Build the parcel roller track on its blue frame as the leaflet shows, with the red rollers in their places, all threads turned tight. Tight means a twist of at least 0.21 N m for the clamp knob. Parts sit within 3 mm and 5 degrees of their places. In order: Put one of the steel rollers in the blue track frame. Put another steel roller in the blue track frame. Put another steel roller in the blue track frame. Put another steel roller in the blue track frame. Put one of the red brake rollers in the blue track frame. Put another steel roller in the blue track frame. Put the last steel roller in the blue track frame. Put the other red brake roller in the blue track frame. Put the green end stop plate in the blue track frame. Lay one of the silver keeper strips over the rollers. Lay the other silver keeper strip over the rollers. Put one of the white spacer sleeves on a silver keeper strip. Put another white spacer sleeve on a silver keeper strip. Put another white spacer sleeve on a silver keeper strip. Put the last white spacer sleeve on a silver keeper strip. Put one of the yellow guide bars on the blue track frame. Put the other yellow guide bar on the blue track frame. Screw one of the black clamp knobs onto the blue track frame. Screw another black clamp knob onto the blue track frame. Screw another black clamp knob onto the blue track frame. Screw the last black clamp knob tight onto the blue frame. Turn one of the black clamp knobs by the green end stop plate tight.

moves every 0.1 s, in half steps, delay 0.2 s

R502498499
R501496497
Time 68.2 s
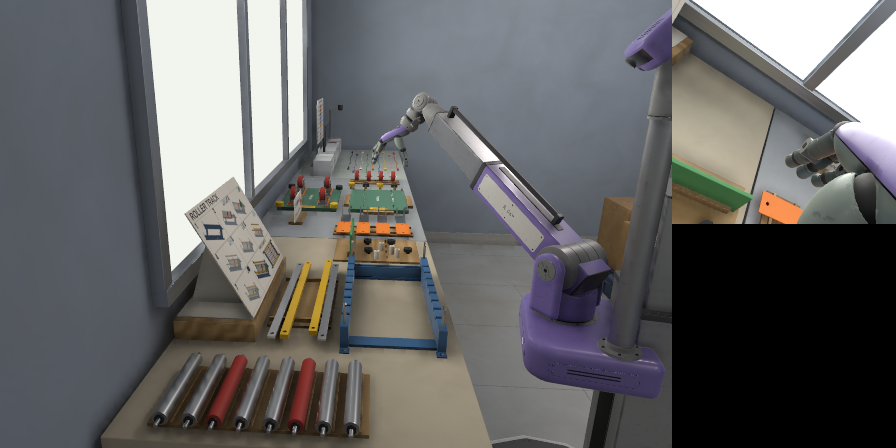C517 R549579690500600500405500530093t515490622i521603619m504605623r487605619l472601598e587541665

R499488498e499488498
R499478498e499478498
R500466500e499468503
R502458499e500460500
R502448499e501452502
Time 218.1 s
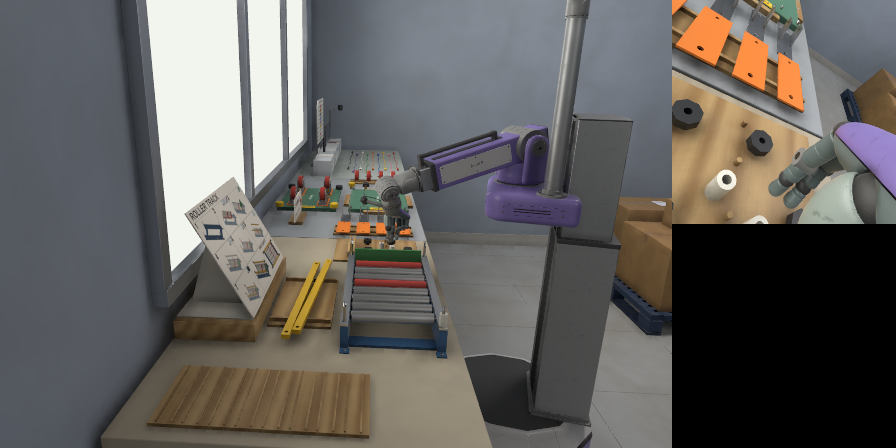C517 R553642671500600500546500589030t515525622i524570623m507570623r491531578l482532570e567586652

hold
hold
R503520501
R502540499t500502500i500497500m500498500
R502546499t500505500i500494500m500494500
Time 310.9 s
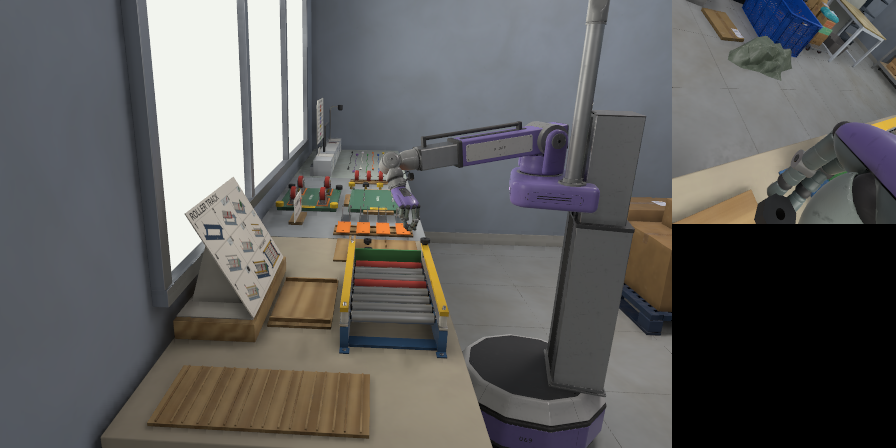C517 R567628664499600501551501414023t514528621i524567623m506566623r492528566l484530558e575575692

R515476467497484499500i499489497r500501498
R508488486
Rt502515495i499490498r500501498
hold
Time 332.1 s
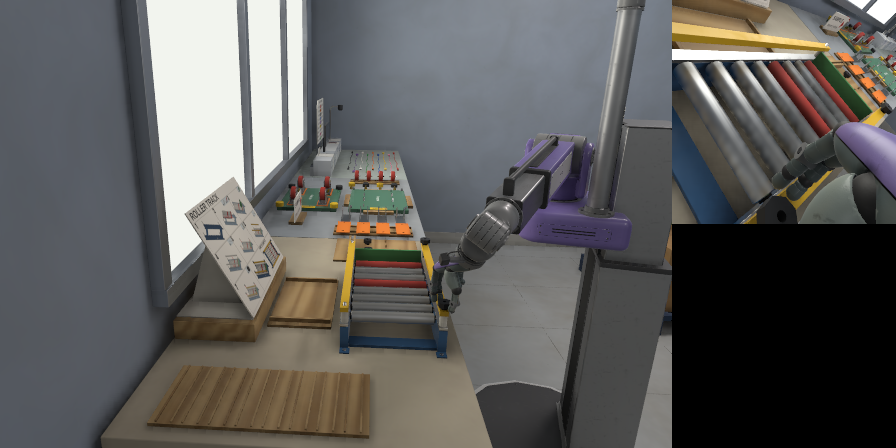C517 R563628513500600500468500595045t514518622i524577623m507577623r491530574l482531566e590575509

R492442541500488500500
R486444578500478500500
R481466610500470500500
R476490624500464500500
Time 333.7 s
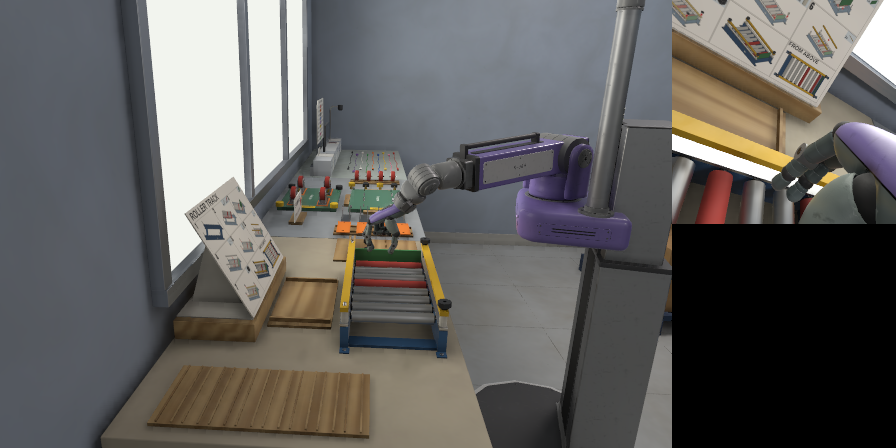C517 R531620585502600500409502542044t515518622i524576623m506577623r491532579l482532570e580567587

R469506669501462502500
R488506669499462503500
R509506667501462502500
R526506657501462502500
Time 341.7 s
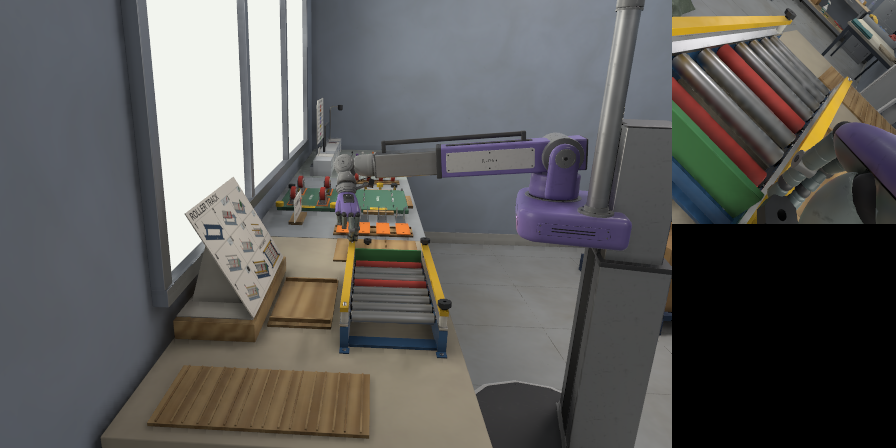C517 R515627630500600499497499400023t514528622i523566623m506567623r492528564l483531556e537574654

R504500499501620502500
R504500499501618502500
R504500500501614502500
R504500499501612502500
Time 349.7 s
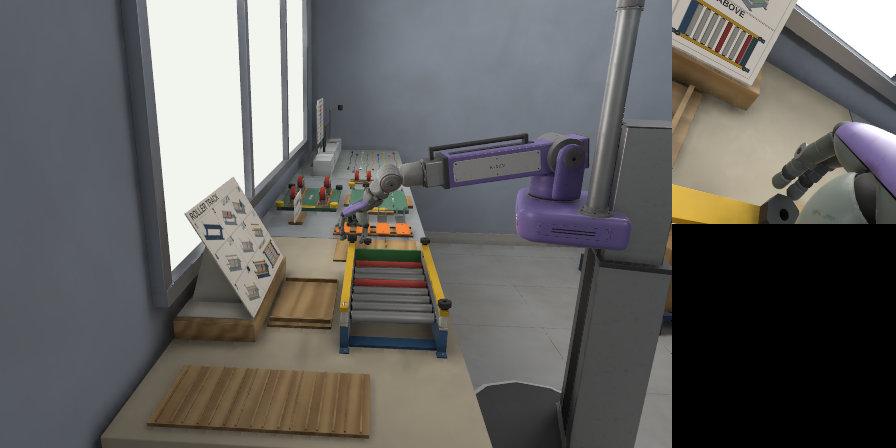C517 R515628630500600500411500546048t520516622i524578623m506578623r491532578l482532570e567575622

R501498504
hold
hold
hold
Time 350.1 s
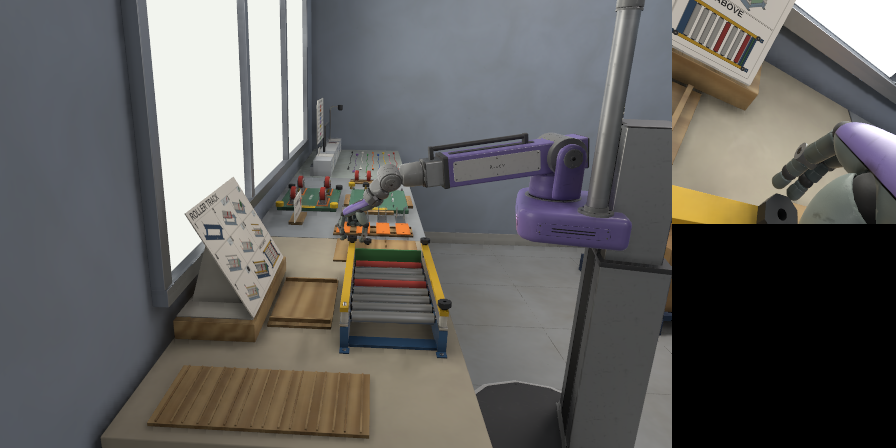C517 R515628630500600500411500546046t515517622i524578623m506578623r491532578l482532570e567575622

Rt500502500i500497500m500496500
R503500501t500504500i500495500m500495500
Ri500495500m500494500
Rt500504500i500495500m500494500
Rt500504500i500495500m500494500
Ri500495500m500494500
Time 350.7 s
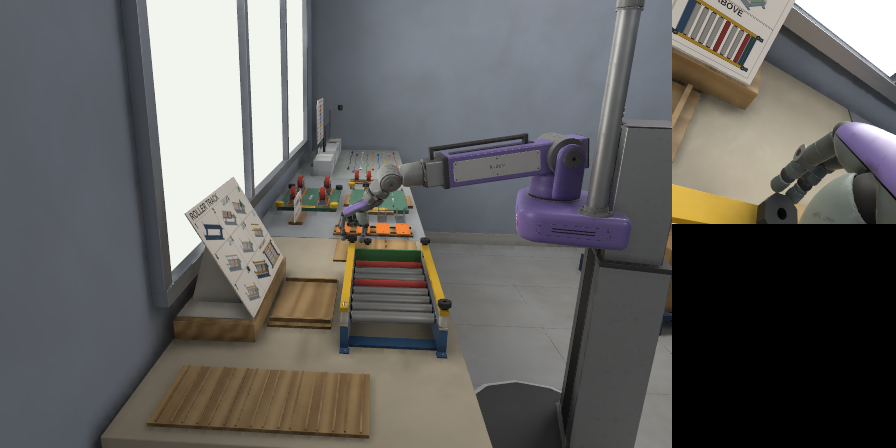C517 R515629630500600500411500546039t515520622i524574623m506574623r491532578l482532570e567575622

Rt500504500i500495500m500494500
Rt500504500i500495500m500494500
Rt500504500i500495500m500500499
Rt500501500i500499500m500498499
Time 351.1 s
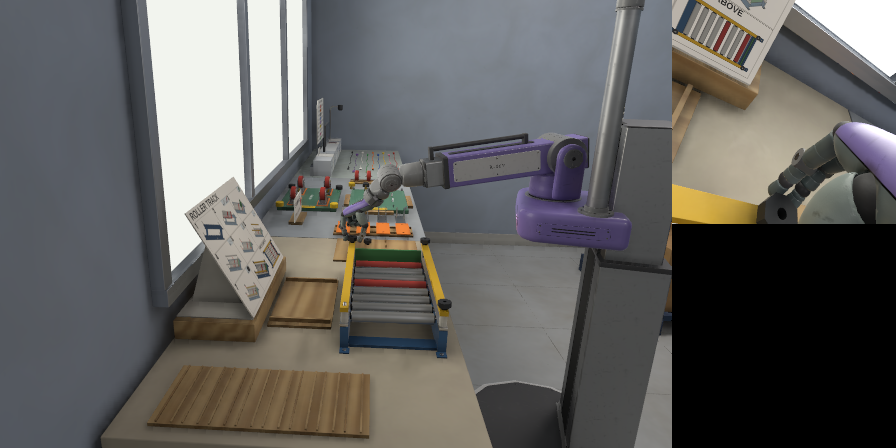C517 R515629630500600500411500546029t515524622i524568623m506567623r491532578l482532570e567575622

Rt501511497i499494499m500492497r500499498l501500499
Rt502521493i498489497m499486495r500499496l501499497
Rt502521493i498488497l502499496
Rt502523492i498487497m499486495r500499496l502499496
Rt502521493i499489497m500487495r500499496l502500496
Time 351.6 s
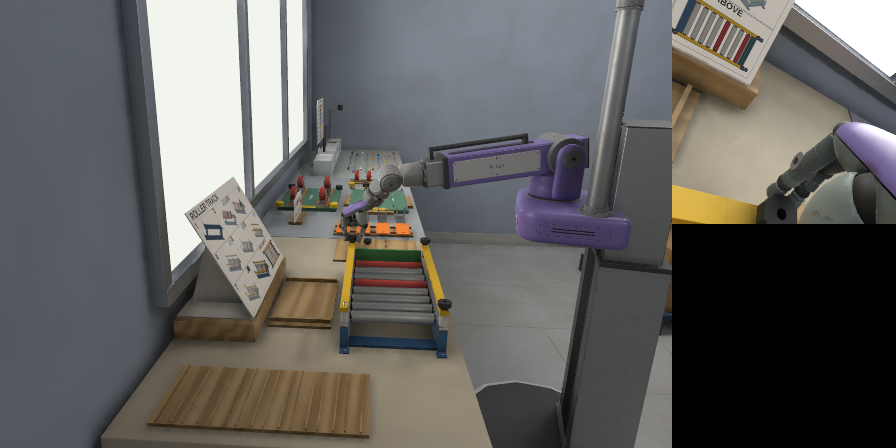C517 R515629630500600500411500546024t515527622i524566623m506565623r491531576l482531568e567575622

R503498501500520500500t503524491i498487497m500486495r500499496l501499496
R503498501500554500500t503527489i498485496m499484493r500499496l501499496
R503498501500582500500t503528488r500499496l500500496
R503498501500592500500t505527489m499482493r500499496
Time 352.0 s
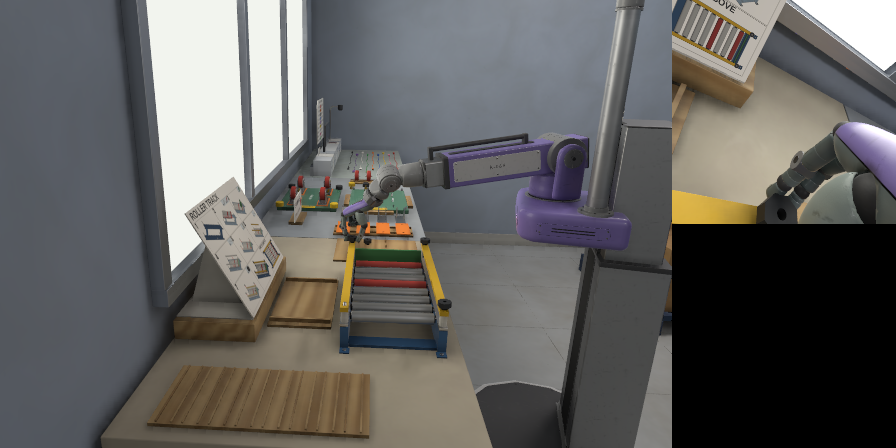C517 R515629630500600500416500554023t515527622i524565623m507566623r492530572l484530562e566575621

R503498503502584499500t509527489m499481492r500499496
R505498502501562497500t511527489r500499496l500501498
R506498504501540497500
R508498504t514527488m499480491r500500496
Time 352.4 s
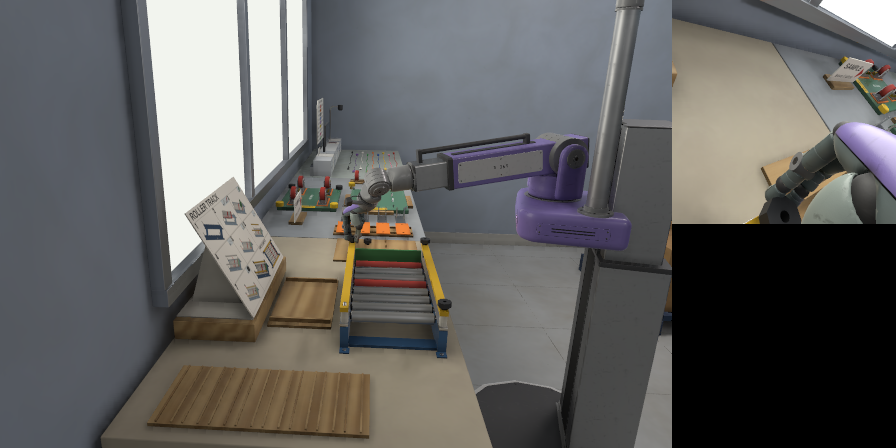C517 R515629630499600500458500591022t508528621i524562623m507567624r492528568l483530559e556575611

hold
Rt516528488
hold
R507498502500504500500
R507498502500510500500
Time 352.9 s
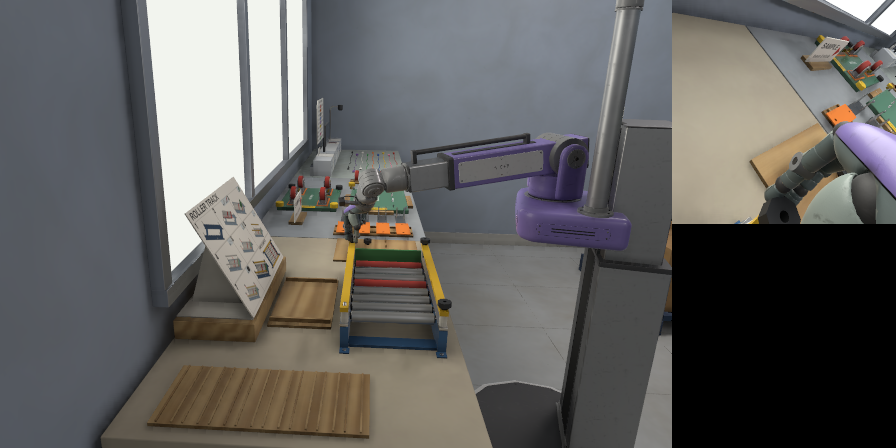C517 R515629630500600501468499595021t509528621i525562622m509567624r492528565l483531557e552575609

R507498502499516498500t516528488m497479491r500501498
R507498502497518499500
R507498502497518499500
R507498502500514500500
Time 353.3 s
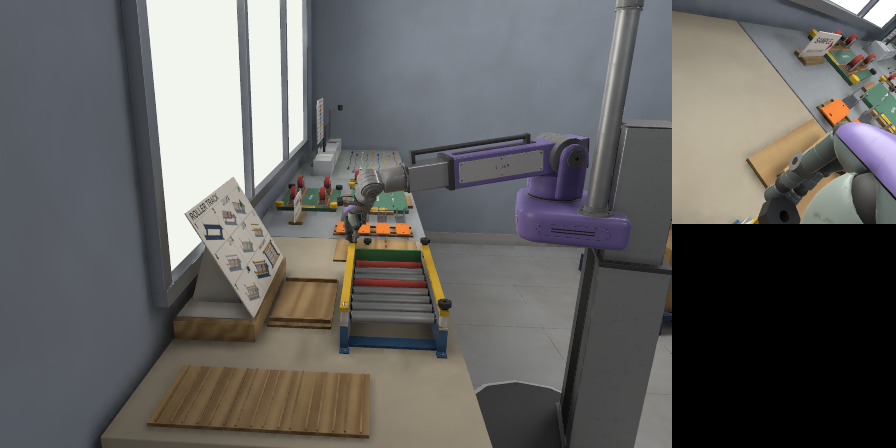C517 R515629630500600501474499597022t512528621i525562622m509567624r492529564l483531557e551575608

Rt512522492i497491497m497483493
R507498502499500498500t504508498i499497499m498494498r500500499
R507496502499496498500t499500500i500501500m500501500r500499500
Rt500499500r499500500
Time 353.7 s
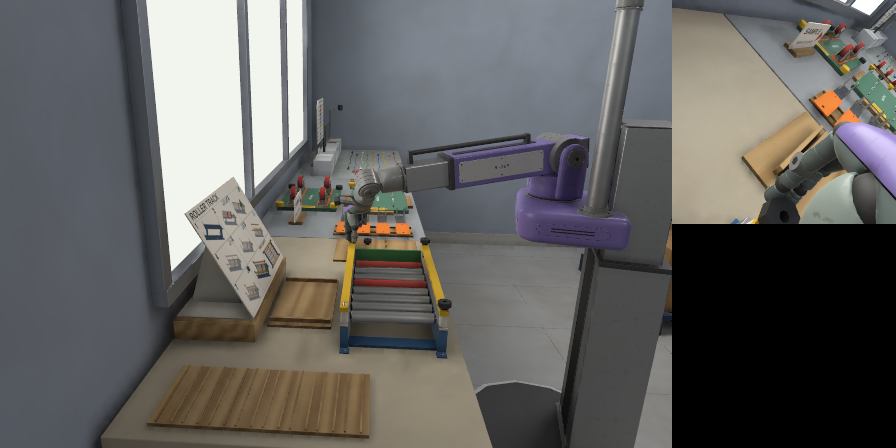C517 R515629630500600501480499598022t513528621i525562622m509567624r492529564l483531557e549575607

Rr500500499
Rt500499500i499500500m500500499r500501500
Rt500497500i499502500m500502500
Rt501494500i499507500m499507499r500500503l500500503
Rt502492500i500512500m498509499r499501507l500500505
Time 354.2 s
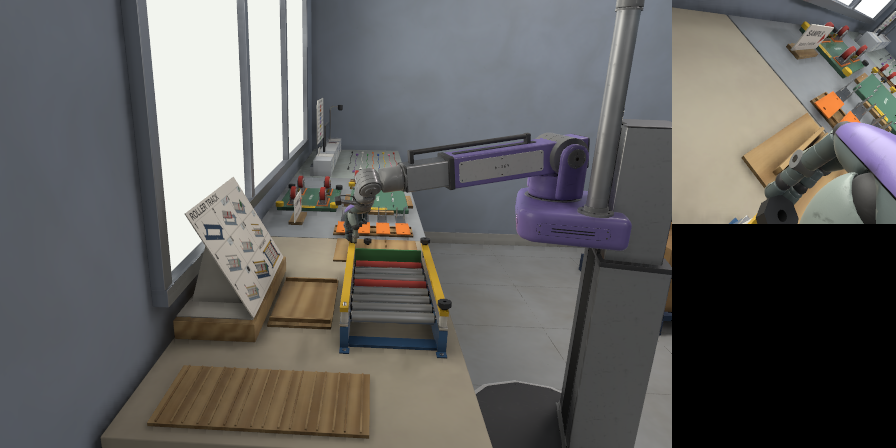C517 R515628630500600501478499598026t512526622i526565623m510569624r492529565l483531557e550575608

Rt502495500i498512499m498506499l500500509
Ri499506500m498502500l500500505
Rt501500500i499500500r500501503l500500506
Rm499499500r500501503l500500505
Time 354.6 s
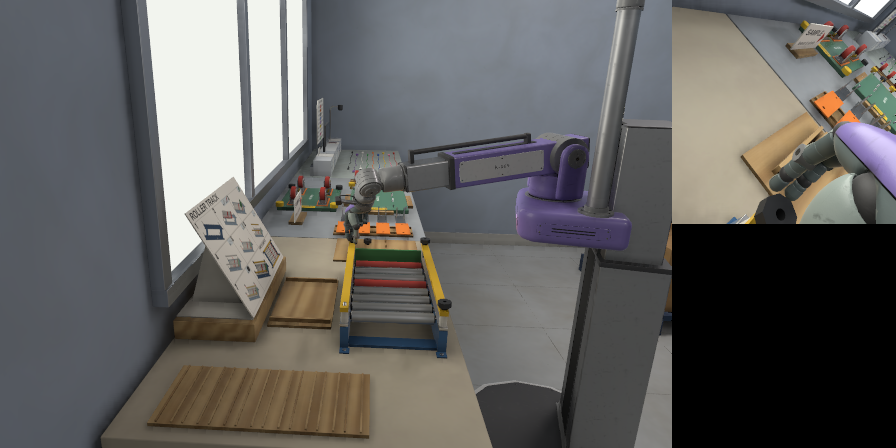C517 R515628630500600501478500598043t514519622i525576623m508577623r492530571l483531562e550575608

Rr500501503
R502500499r500501503
Rl500501502
hold
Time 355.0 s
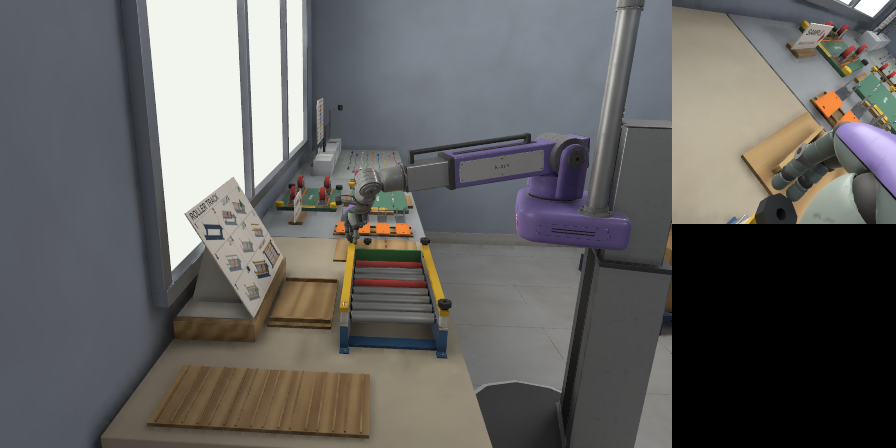C517 R515628630500600500478500598043t515519622i524576623m507577623r492531576l482531568e550575608

R501498502
Rl500501501
Rl500501501
R503486501498498501500
R503464503
R506450517500486500500
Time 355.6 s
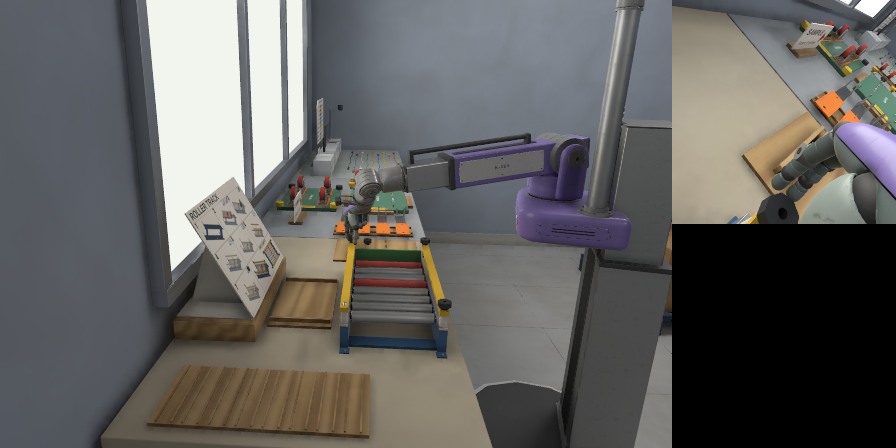C517 R515628630500600500478500598043t515519622i524576623m506577623r492532578l482532570e549575607

R511450541500464500500
R517470564500444500500
R523498579500432500500
R525520585501426502500
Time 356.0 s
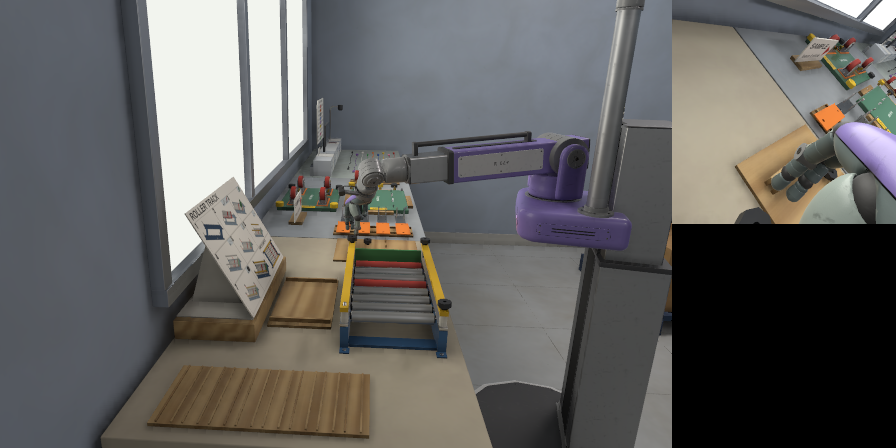C517 R516621633501600500467500594043t515519622i524576623m506577623r492532578l482532570e553568612

R524528587499424503500
R524528587498424501500
R524530587498424501500
R524528587499424503500
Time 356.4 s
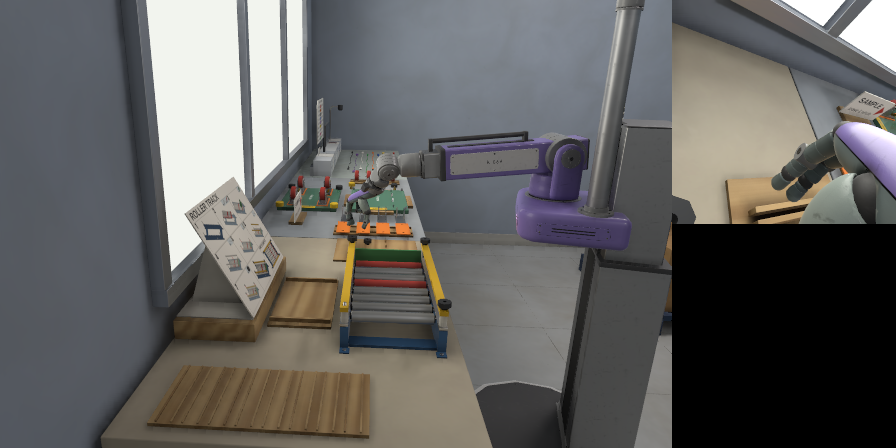C517 R520623649501600500426501567043t515519622i524576623m506577623r492532578l482532570e568570632

R525528589499424503500
R524528587501426502500
R522528588499426503500
R521528586499424503500
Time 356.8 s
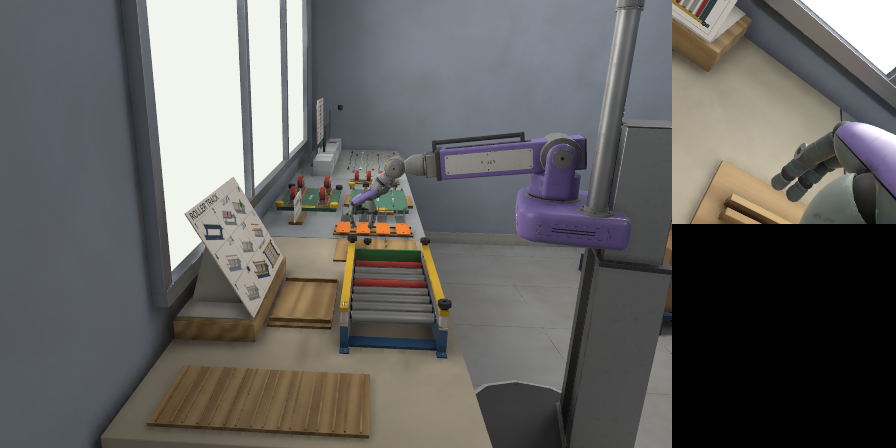C517 R525629667502600500402502520043t515519622i524576623m506577623r492532578l482532570e576575657

R522528588499424503500
R523528585500426500500
R522528581499428498500
R517530564499442498500
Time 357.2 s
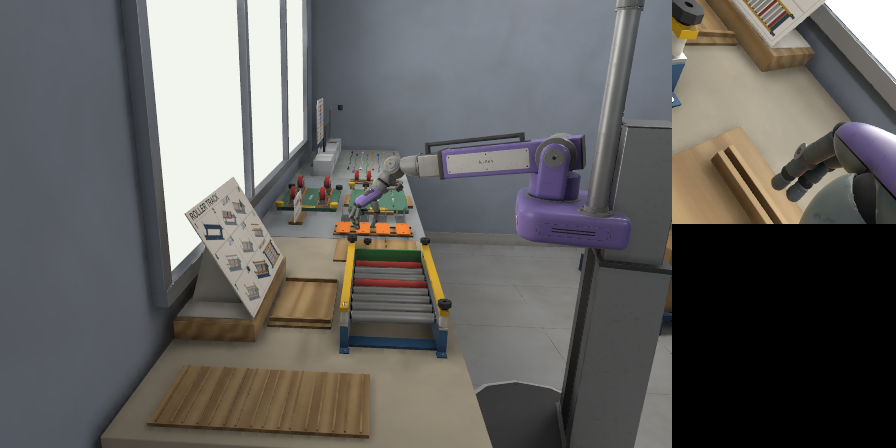C517 R529635684500600500405500468043t515519622i524576623m506577623r492532578l482532570e576580683

R510534539499464498500
R506530517499484498500
R502516506
hold
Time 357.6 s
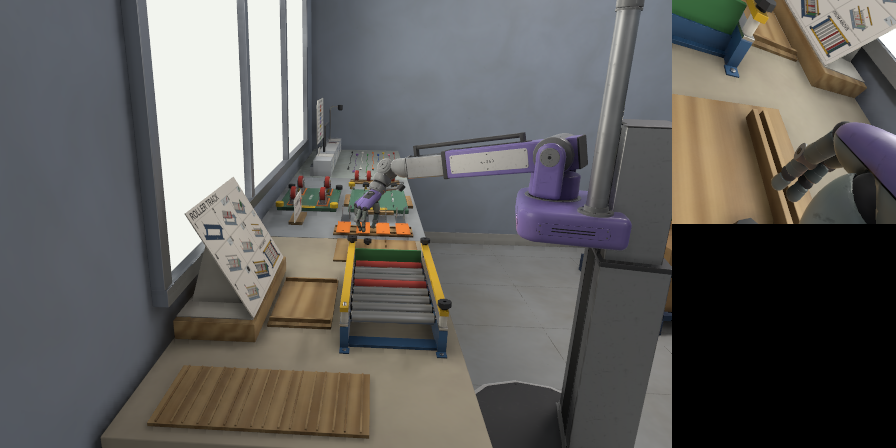C517 R533641697500600500425500434043t515519622i524576623m506577623r492532578l482532570e571586703

hold
hold
hold
R501520497501500502500
R501540497t500501500i500499500m500498500
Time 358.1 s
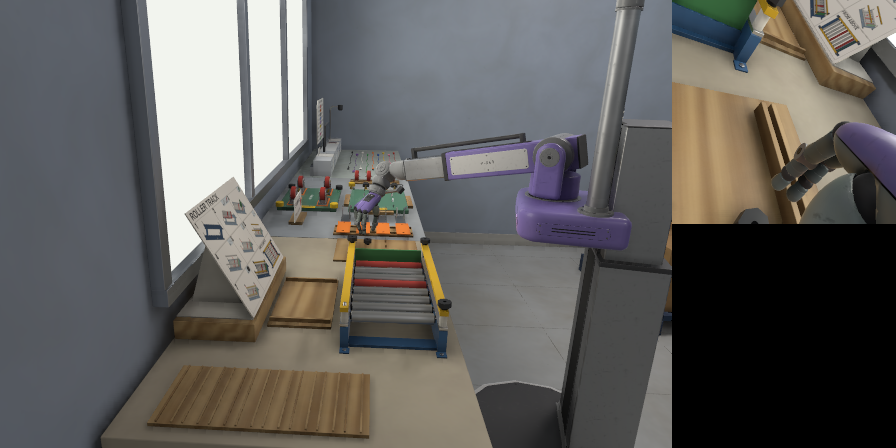C517 R533643697500600500427500432043t515519622i524576623m506577623r492532578l482532570e570588704

R501546497t500505500i500496500m500495500
R502538499t500508500i500492500m500492500
R502524499t500510500i500490500m500495500
Rt500503500i500496500m500495500
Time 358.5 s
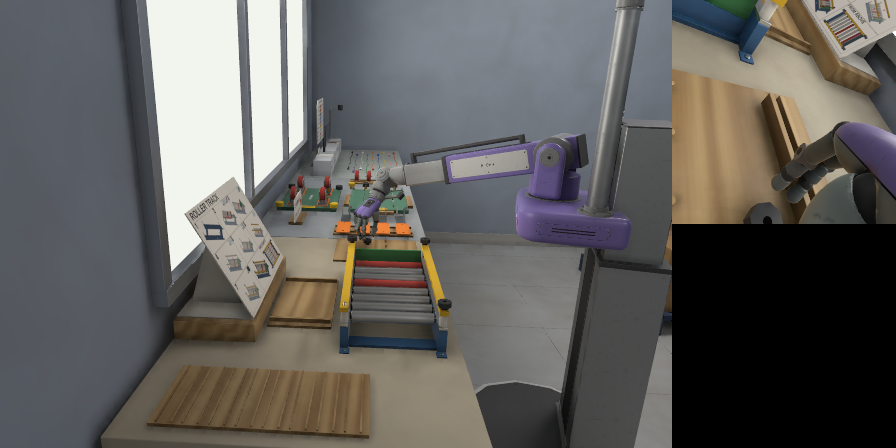C517 R533650697500600500427500432040t515520622i524575623m506575623r492532578l482532570e570593704

Rt500503500i500496500m500495500
Rt501502499i500499499m500498499
Rt501508498i499497500m500498499r500499496l501500497
Rt501512496i499496499m500497498l502499496
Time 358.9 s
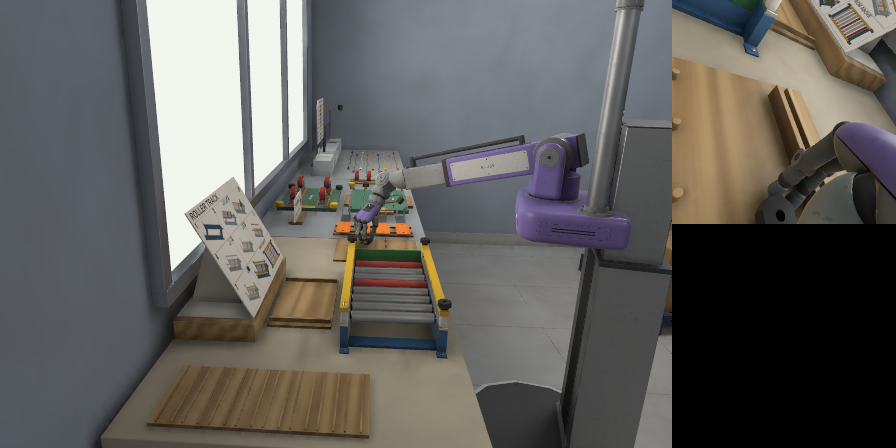C517 R533653697500600500427500432027t515526622i524568623m506568623r492532578l482532570e570596704

Ri499495499m500495498r500499496
R502486499t501511497i499492498m500493498r500499496l502499496
R502464499r500499496l501499496
R500434494i499493499r500499496l501499496
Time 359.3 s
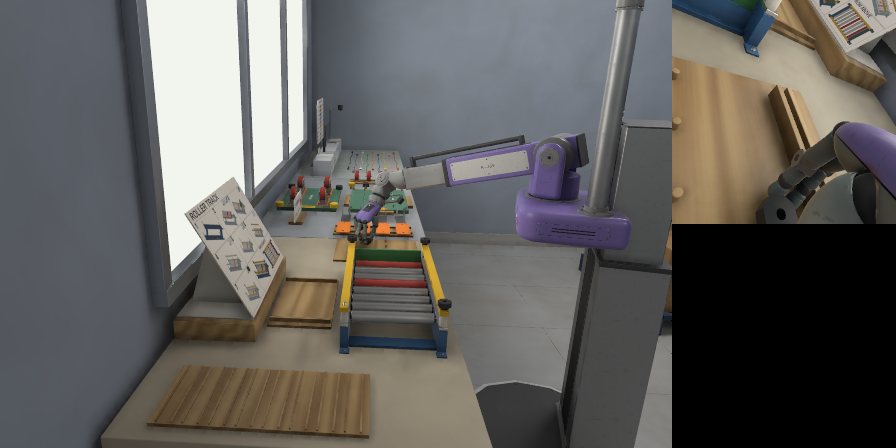C517 R533653697500600500427500432024t515529621i524567623m506568622r492531575l483531566e570596704

R498404484500496500500r500499496l501499496
R497390463500492500500r500499496l501500497
R493392441500488500500t501513496m499493498r500499496
R489412414500484500500t501515495i499492498r500499496l500501498
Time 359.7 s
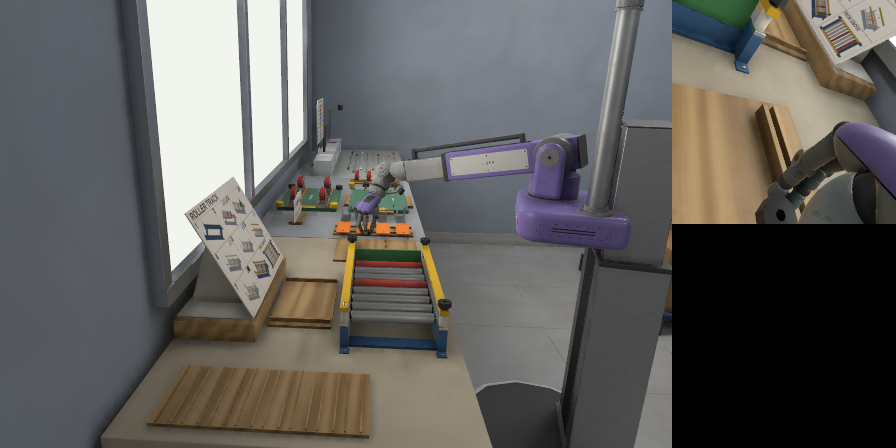C517 R533641696500600500427500431024t515528621i524566623m507567622r492530570l484530561e570586702

R486438394500480500500t501517495i499491498m499492497r500499496
R483462380498476501500r500500496l500501498
R482482372498474501500
R482492372498474501500
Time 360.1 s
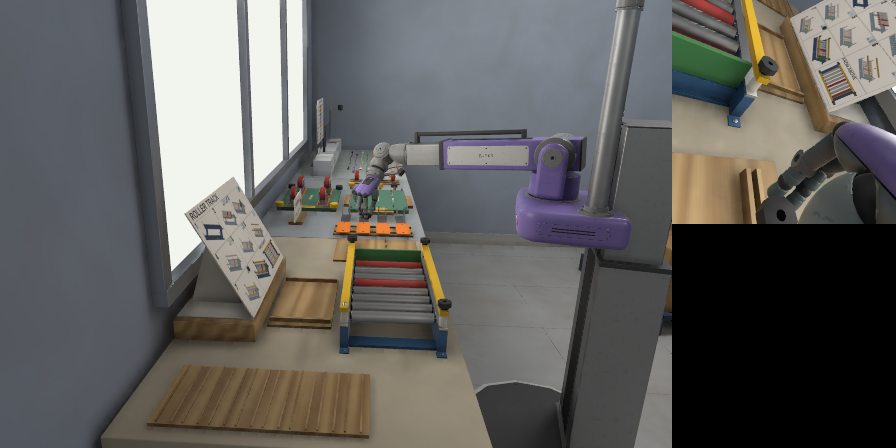C517 R530623680500600501435501424023t515528621i524566623m506567623r492528566l483531558e567570689

R483496370498474501500
R483496370498474501500
R483498370498474501500
R482498372498476501500
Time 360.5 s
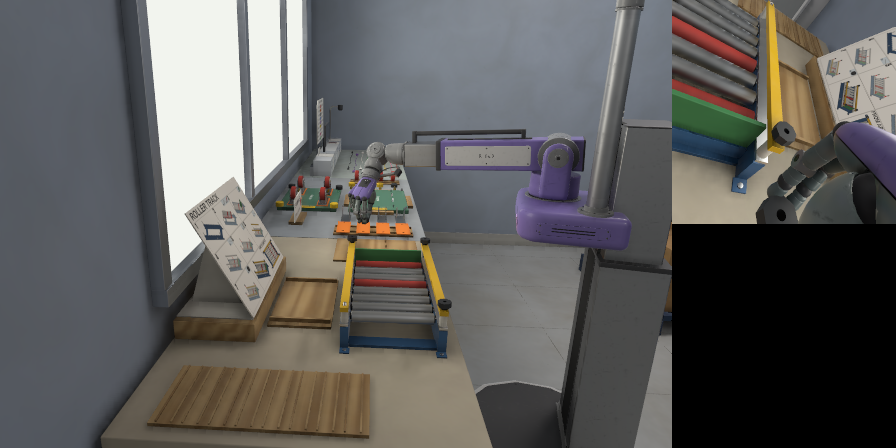C517 R526621654499600501449501414023t515529621i524566623m506567622r492529565l483531557e561568670

R482498372497476499500
R482496372498474501500
R482496372498474501500
R482496372498476501500
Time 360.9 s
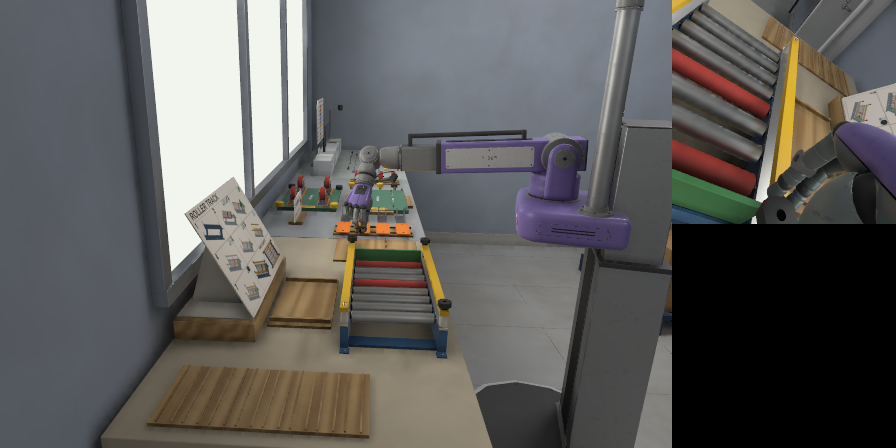C517 R522620628500600501465501406023t515529621i524566623m506567622r492529565l483531557e554568650

R481496370498476501500t500516495r499500498
R482496372498474501500
R484498371498474501500
R484498371498474501500
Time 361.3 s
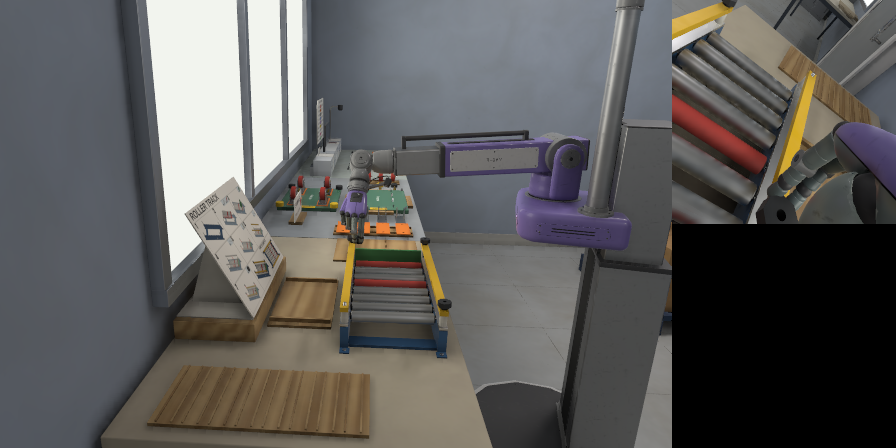C517 R518620602499600502482501402023t515529621i524566623m506567622r492529564l483531557e545567629

R483496370498474501500
R481496370497474499500
R482496372497476499500
R482496372498476501500
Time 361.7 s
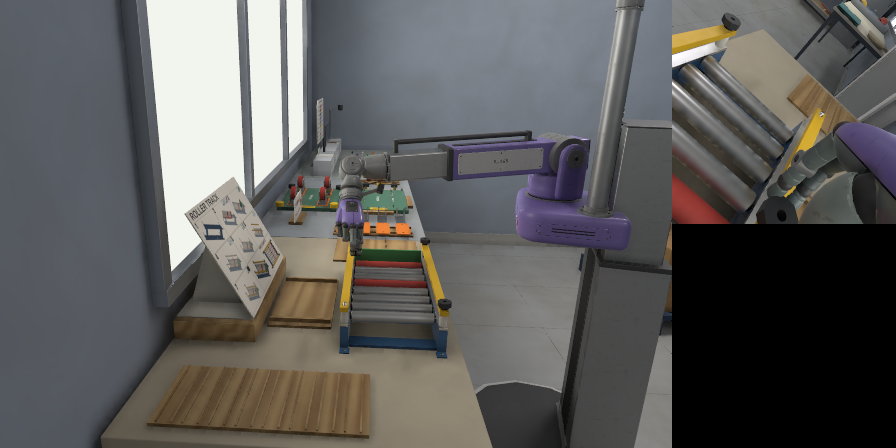C517 R515619575499600502501502400023t514529621i524566623m506567622r492529564l483531556e536567606

R482496372498474501500
R482496372498474501500
R482496372498474501500
R484496376498476501500
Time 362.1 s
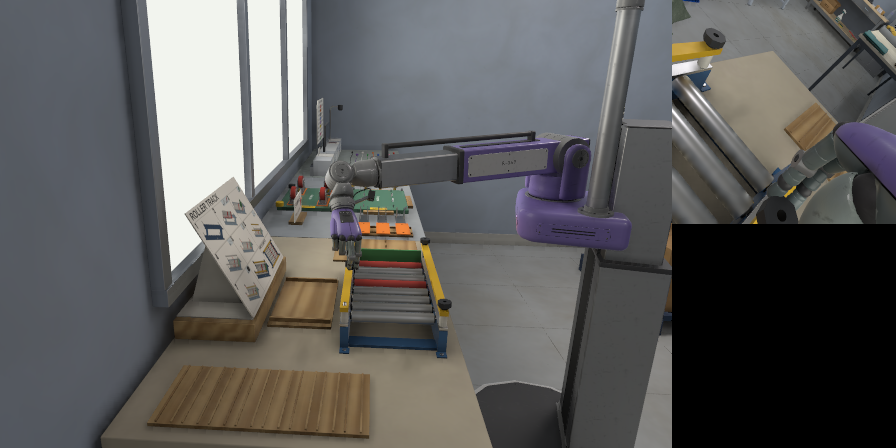C517 R511619549500600502518502402023t514529621i524566623m506567622r492529564l483531556e526567583

R484496389498478501500
R489504414498484501500
R493518453498492501500
R499522485
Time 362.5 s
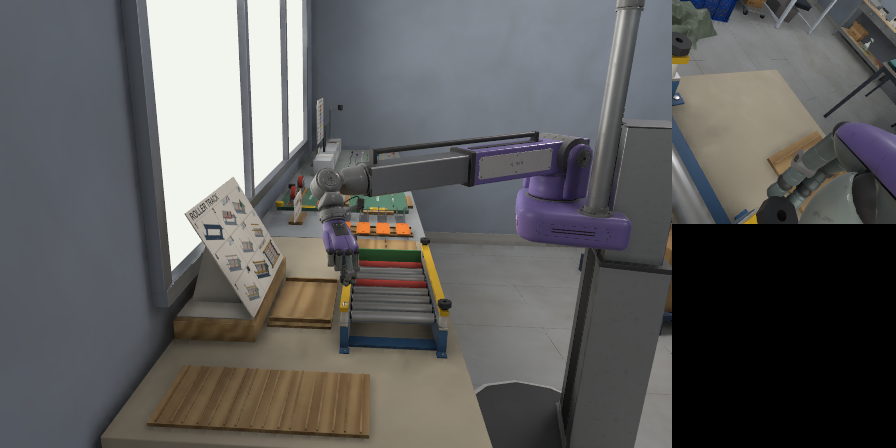C517 R507619524500600502535502406023t514529621i524566623m506568622r492529564l483531556e517567559

R502512499
hold
hold
R501498502
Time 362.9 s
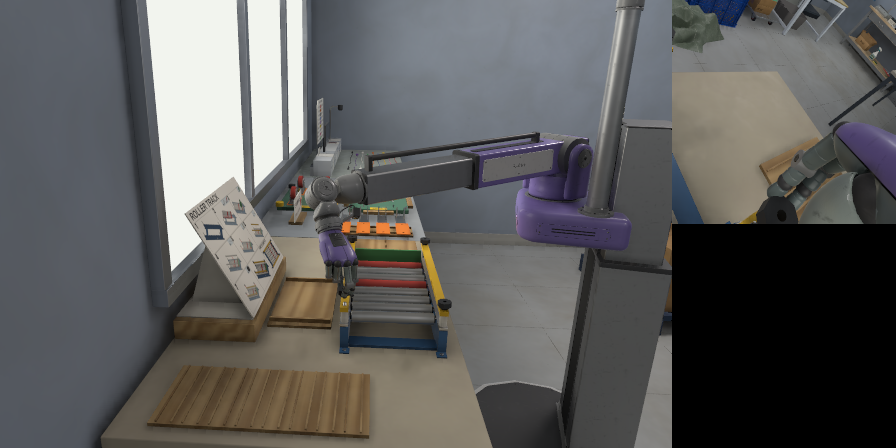C517 R506622518500600501538501408023t514529621i524566623m506568622r492529564l483531556e515570553

R501500502
R501510504501500497500
R501522504500500496500
R501524504500500496500
R501518504
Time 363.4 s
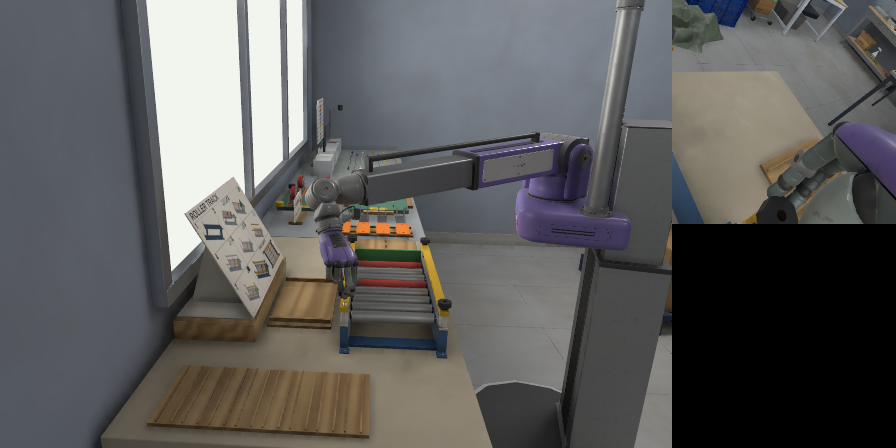C517 R506623518500600501538501408023t514529621i524566623m506568622r492529564l483531556e515571553

hold
R501502502
hold
hold
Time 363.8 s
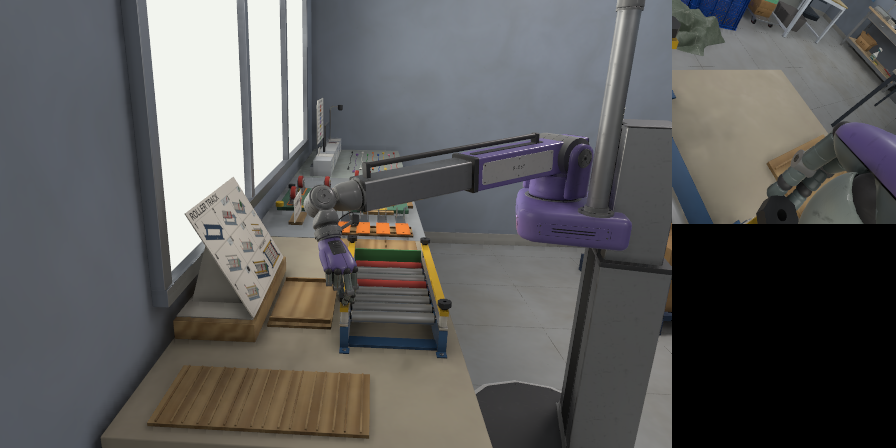C517 R506627518502600501538500408023t514529621i524566623m506567622r492529564l483531556e514574553

R500502500500544500500
R502502499500590500500
R503502501500614500500
R503502501501618502500
R502502499501618502500
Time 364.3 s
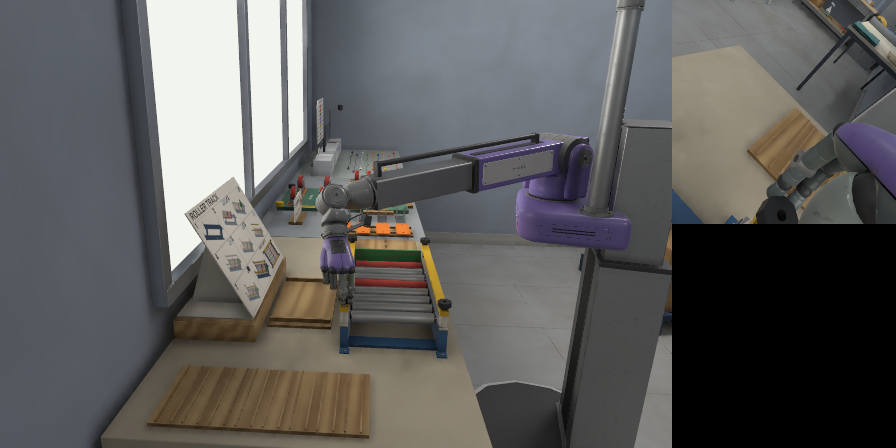C517 R506627518503600501501501400023t514528622i524565623m506567622r492529564l483531556e521574556

R502502499501618502500
R502502499501618502500
R502502499501620502500
R502500499501618504500
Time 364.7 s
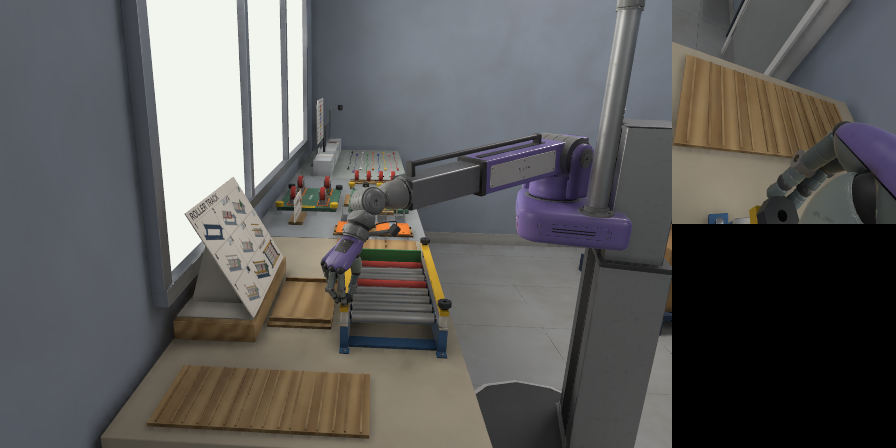C517 R506627518503600499428502431023t513528621i524565623m506568622r492529564l483531556e542574554

R500500500501618504500
R500500500501618504500t504516495m501491498
R500500500501614502500
R500500500503592501500
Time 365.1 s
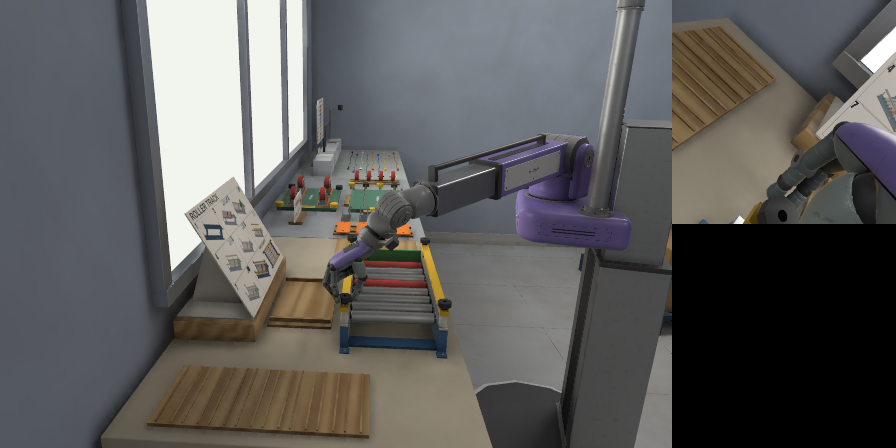C517 R506627518501600497400501506023t513529621i524565623m506568622r492529564l483531556e553574539

R499500498503564501500
R500500500502534499500
hold
hold
